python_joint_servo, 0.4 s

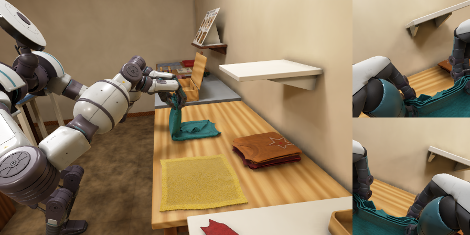R joints 98 49 -53 118 40 -70 63, 813 -136 174, 31 26 -91, 95 0 33, 0, tips 21 48 152, 29 68 154, 5 67 153. L joints 81 13 -30 115 15 -91 43, 812 -11 172, 32 -26 -91, -94 0 -33, 0, tips 21 -50 153, 31 -69 154, 5 -67 153. Torso joints 289. Base. Camera 763 -1008 493, 5 92 -40, 99 -8 -7
right.servo_j([1.715, 0.864, -0.932, 2.052, 0.692, -1.214, 1.103])
right.gripper.move(0.000)
right.move_thumb(0.021, 0.048, 0.152)
right.move_index(0.029, 0.068, 0.154)
right.move_middle(0.005, 0.067, 0.153)
left.servo_j([1.407, 0.235, -0.525, 2.006, 0.266, -1.586, 0.756])
left.gripper.move(0.000)
left.move_thumb(0.021, -0.050, 0.153)
left.move_index(0.031, -0.069, 0.154)
left.move_middle(0.005, -0.067, 0.153)
torso.move(0.289)
base.move(0.000, 0.000, 0.000)

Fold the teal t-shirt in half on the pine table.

right.servo_j([1.755, 0.796, -0.943, 1.909, 0.777, -1.237, 1.028])
right.move_thumb(0.022, 0.058, 0.149)
right.move_index(0.030, 0.061, 0.152)
right.move_middle(0.006, 0.066, 0.152)
left.servo_j([1.459, 0.213, -0.509, 1.867, 0.332, -1.586, 0.730])
left.move_thumb(0.024, -0.074, 0.143)
left.move_index(0.029, -0.054, 0.148)
left.move_middle(0.006, -0.063, 0.151)
